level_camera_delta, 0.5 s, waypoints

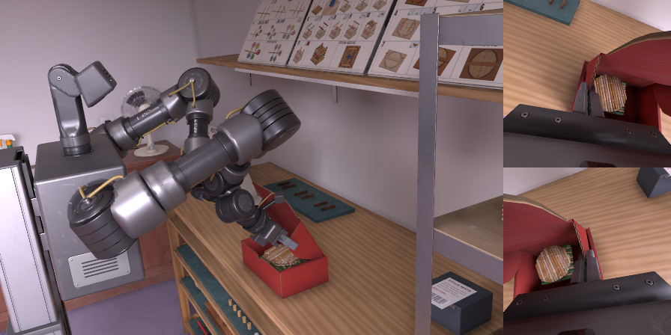R 53 577 1125, 63 71 31, 41 4 -91, 2. L -39 577 1306, 62 71 33, 51 -4 -86, 2. Base. Camera 720, -3 30 95, 100 9 0

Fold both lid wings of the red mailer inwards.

R500502500501501499498 L500502501501499498498 B500500500
